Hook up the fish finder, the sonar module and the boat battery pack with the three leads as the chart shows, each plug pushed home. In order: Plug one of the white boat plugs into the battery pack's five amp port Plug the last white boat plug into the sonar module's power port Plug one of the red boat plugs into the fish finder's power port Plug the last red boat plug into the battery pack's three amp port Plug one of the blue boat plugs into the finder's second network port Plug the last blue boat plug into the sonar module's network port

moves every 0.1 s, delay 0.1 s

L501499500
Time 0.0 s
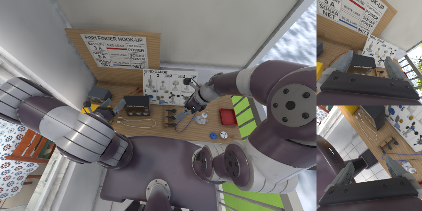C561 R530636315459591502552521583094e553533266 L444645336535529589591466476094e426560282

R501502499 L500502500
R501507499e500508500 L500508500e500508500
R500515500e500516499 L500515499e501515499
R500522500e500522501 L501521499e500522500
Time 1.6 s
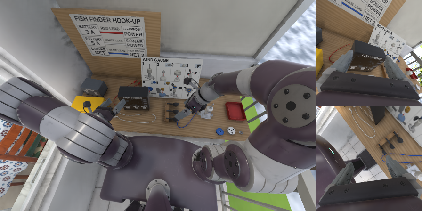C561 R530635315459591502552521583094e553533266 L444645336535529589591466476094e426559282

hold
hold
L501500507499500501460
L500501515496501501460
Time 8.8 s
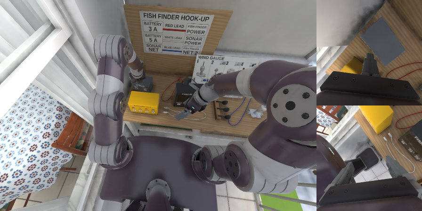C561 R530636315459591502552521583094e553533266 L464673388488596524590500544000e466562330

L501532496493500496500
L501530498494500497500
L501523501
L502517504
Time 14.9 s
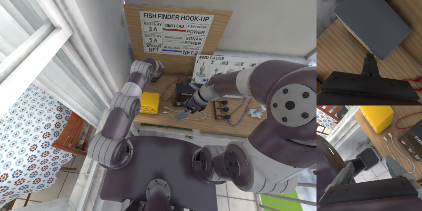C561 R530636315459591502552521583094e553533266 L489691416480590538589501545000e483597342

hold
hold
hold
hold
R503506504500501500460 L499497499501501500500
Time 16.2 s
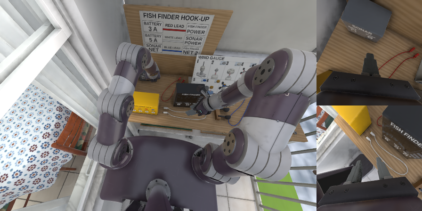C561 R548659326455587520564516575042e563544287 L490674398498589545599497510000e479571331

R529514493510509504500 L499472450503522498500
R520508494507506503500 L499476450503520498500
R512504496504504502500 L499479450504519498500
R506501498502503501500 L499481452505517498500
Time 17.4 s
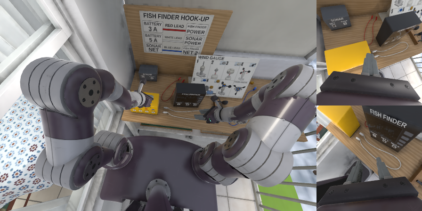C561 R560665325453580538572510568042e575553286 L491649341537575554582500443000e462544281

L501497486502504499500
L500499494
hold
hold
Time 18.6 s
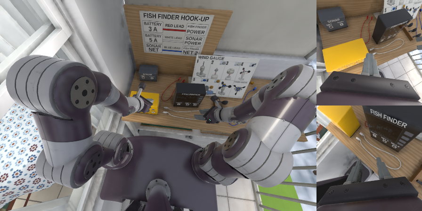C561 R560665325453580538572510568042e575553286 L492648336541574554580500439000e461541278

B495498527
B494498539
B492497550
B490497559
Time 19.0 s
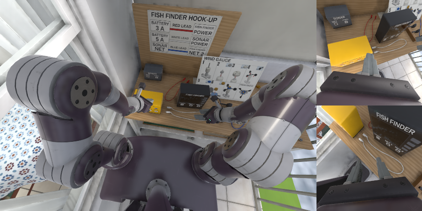C561 R560665325453580538572510568042e575553286 L491648336541574554580500439000e461541278

B489496567
B488496572
B487495577
B487495577
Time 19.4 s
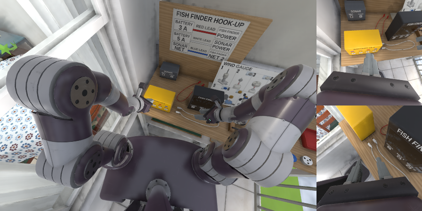C561 R560665325453580538572510568042e575553286 L492648336541574554580500439000e461541278

B487495577
R500500499 B488496575
B488496570
B489496564
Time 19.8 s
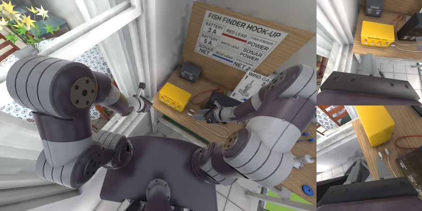C561 R560665325453580538572510568042e575553286 L491648336541574554580500439000e461541279

B491497554
B493498545
B495498533
B496499521
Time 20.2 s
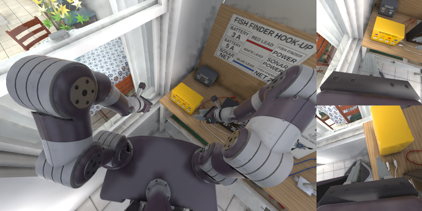C561 R560665325453580538572510568042e575553287 L491648336541574554580500439000e461541279

B498500508
hold
hold
hold
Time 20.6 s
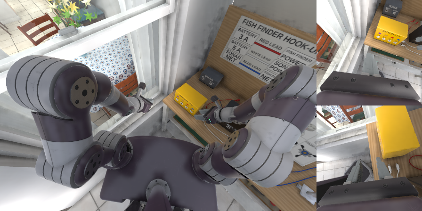C561 R560665325453580538572510568042e575553286 L492648336541574554580500439000e461541279

R504506500499501498500
R510514501498502496500
R518524502498504495500
R524533503499507495500
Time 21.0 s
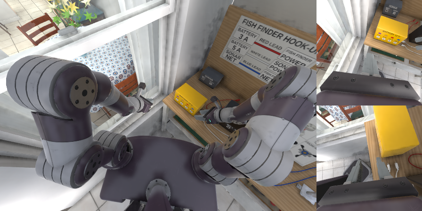C561 R562668325456581538573509567042e576555288 L492648336541574554580500439000e461541278

R528538506501508495500
R530540509502507495500
R527534512503506497500
R521528514505506498500
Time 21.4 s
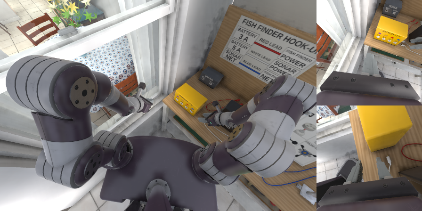C561 R573684328464584542580504560042e584568292 L491648336541574554580500439000e461541278

R514518511505504499500
R508509507503502500500
R504504503
R501501501501501499500
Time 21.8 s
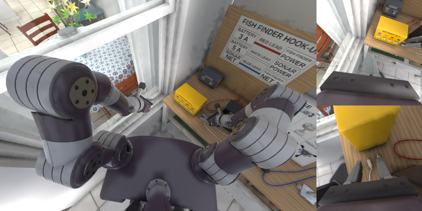C561 R580693333467581548583501556042e589578294 L491648336541574554580500439000e461541278

hold
hold
hold
R499502499500500500487
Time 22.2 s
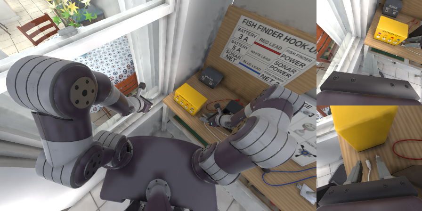C561 R580693333468581549583500555042e589579294 L491648336541574554580500439000e461541278

R498506499
R497510498
R496513498
R497513498500501500500
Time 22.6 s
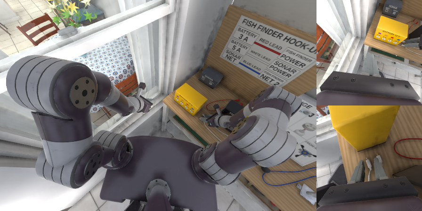C561 R580696333468581549583500555029e589581295 L491648336541574554580500439000e461541278

R498512499
R499508499
R499505499
hold
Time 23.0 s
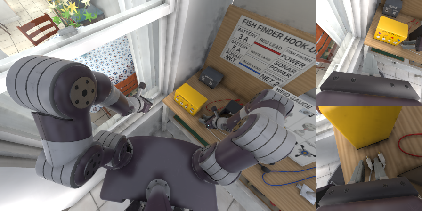C561 R579701332468581549584500555029e590586296 L491648336541574554580500439000e461541278

hold
R499500500500500500471
hold
hold
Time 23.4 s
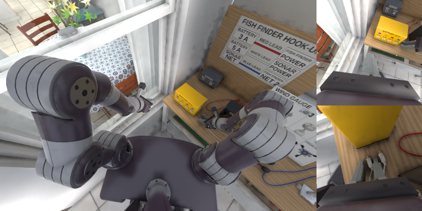C561 R579702332467581549584501555012e590587296 L492648336541574554580500439000e461541279

hold
hold
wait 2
R500495500 L499493503499498501500
R500489500 L499484507499495503500
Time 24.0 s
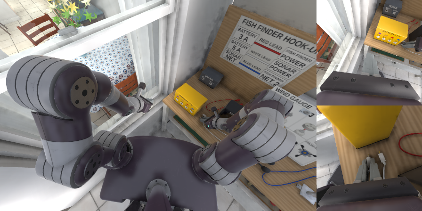C561 R579702333468581549584500555011e590587296 L491648336541574554580500439000e461541278

R499478499499503500500 L500471512498492504500
R498469497497505501500 L501462515497490505500
R498468497496506501500 L501463513497491504500
R497472498496507501500 L501470510498494502500
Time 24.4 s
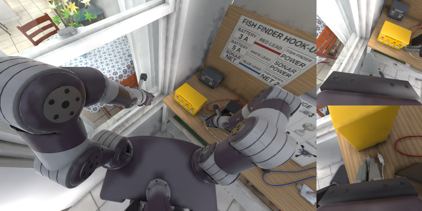C561 R579694332470582549586501551011e587578294 L491637341530578555586503448000e459536270

R497474500496507500500 L501474510498494502500
R497475500496507500500 L502475510498494502500
R494468502494510500500 L505467511498494501500
R489457505492516500500 L510455513498493500500
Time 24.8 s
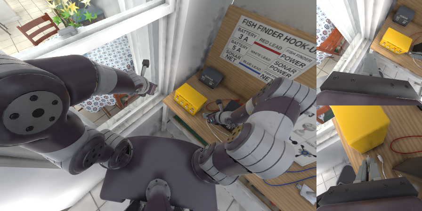C561 R578682331475585547591504541011e581566291 L492625345522580555590505457000e458531266

R480455511490520499500 L517451516498493499500
R469463517490522499500 L524454521500493498500
R460477521492523498500 L532463528502495497500
R454489521494523497500 L538473533503498496500
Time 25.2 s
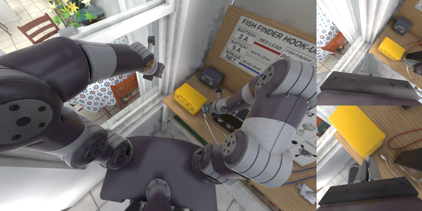C561 R570665336489591540599506513011e566549289 L500605353517582555594504466000e458531266

R449500517497524496500 L543482535504501496500
R449510513500524495500e462523495 L544489534506503496500e514501518
R453520509503524495500e466533500 L541493529507504496500e512503515
R461528509506524495500e468540508 L535496524505505497500e511503513
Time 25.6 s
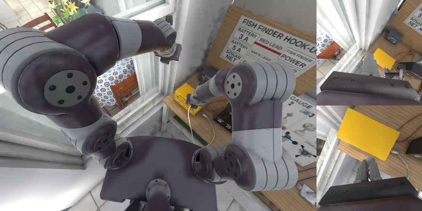C561 R550665343509593534597499477011e548551287 L517597367520578560594501467000e467532278

R471535511508523495500 L527499518504504498500
R479540512510523495500 L517501512503503499500
R486540512511521495500 L508501505502502499500
R492536510511517496500
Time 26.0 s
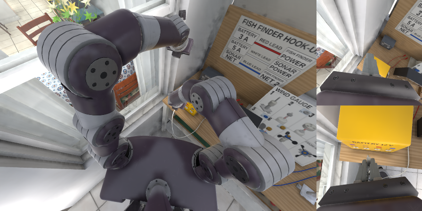C561 R537680348530588536583495444011e535570293 L529596375525574562592500462000e473534286

R497528507509512498500
R499519505507508499500 L500499499
R500511503504504499500 L501499499
hold
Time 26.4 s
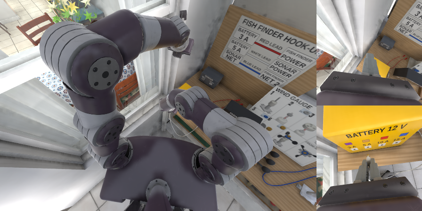C561 R535692352542582540569499428011e528586297 L530596375527573563592500461000e474535286

hold
hold
hold
hold
